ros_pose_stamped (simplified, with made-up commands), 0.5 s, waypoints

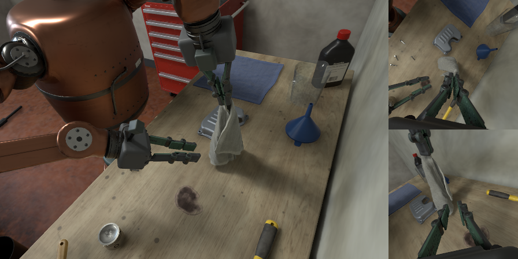R 555 -220 1057, 63 57 -52, 67 -74 0, 26. L 617 -130 1188, 10 22 -97, 96 24 16, 2. Camera 777 -535 1533, -37 59 -72, 89 44 -10
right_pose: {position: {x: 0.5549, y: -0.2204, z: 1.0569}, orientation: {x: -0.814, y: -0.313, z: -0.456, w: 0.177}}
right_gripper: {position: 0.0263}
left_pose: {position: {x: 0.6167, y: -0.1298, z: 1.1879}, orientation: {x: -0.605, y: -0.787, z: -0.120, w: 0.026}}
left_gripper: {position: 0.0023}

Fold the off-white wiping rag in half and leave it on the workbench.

right_pose: {position: {x: 0.5742, y: -0.2061, z: 1.0479}, orientation: {x: -0.764, y: -0.383, z: -0.461, w: 0.240}}
right_gripper: {position: 0.0240}
left_pose: {position: {x: 0.6171, y: -0.1298, z: 1.1878}, orientation: {x: -0.604, y: -0.788, z: -0.120, w: 0.026}}
left_gripper: {position: 0.0000}
